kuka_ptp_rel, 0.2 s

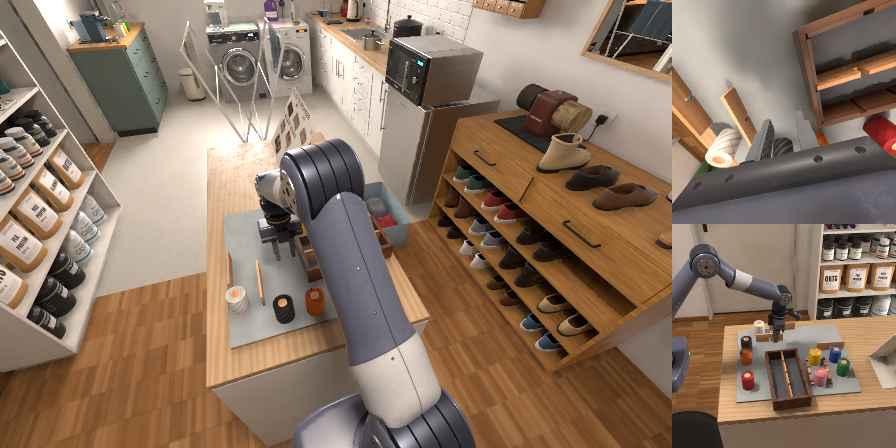R joints -12 53 67 2 69 9, 567 116 107, -14 0 -99, 4 -100 -1, 32. Torso joints 580. Base. Camera 19 130 749, 68 -21 -70, -29 -96 0

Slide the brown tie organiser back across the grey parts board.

PTP_REL {A1 2.80, A2 -2.93, A3 5.96, A4 -1.17, A5 -7.68, A6 -3.19}
